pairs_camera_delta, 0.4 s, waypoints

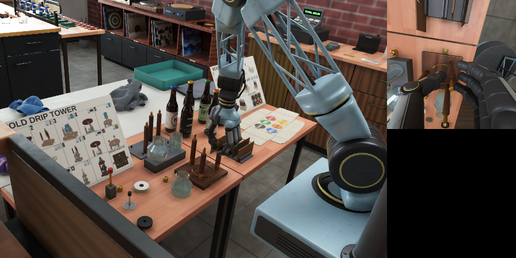R 103 69 1296, -10 88 46, 81 34 -47, 27, tips 0 -25 176, 30 19 177, 0 25 179, -30 18 177. Base. Camera 772, 10 -88 -46

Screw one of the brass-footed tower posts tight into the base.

position x=+1 y=-1 z=+0 rotation rx=+4.8 ry=-41.5 rz=-21.8 grip=-1 thumb thumb_x=+0 thumb_y=-1 thumb_z=+0 index index_x=+0 index_y=+4 index_z=+1 middle middle_x=+0 middle_y=-1 middle_z=-1 ring ring_x=+0 ring_y=+5 ring_z=+1 | base forward=+0 left=+0 turn_left=+0.0
